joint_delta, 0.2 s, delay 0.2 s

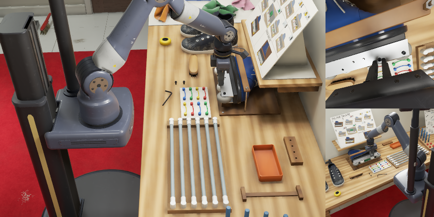R joints -22 46 79 0 56 22, 523 183 93, -1 0 -100, -1 -100 1, 14. Torso joints 464. Base. Camera 327 -1271 1144, -2 78 -63, 100 0 -4

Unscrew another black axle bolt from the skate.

R514501498502496485499 B500500500
